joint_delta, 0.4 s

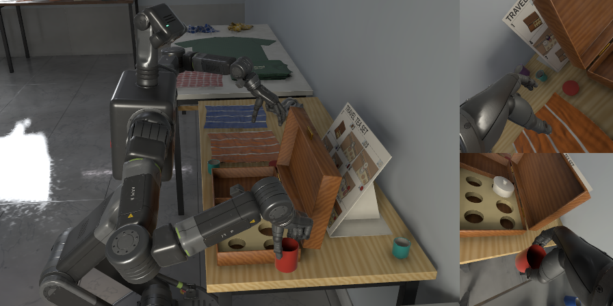R joints -10 70 30 111 99 -80 -38, 362 -410 143, 0 0 -100, 64 77 0, 48, tips 15 14 124, 24 76 125, 7 78 125, -10 43 56, -22 42 51. L joints 71 87 -66 123 77 -57 22, 418 338 154, 0 -1 -100, -95 31 0, 89, tips 15 5 125, 24 -99 126, 7 -99 126, -10 -40 66, -21 -39 59. Torso joints 249. Base. Camera 169 -1334 870, 6 89 -45, 100 -7 -1

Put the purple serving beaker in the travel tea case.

R500500499500500501500485t501518497i499492499m500490498r500499500l501500500 L555361463337471466485505t500502500i500497500m500498500l500500499
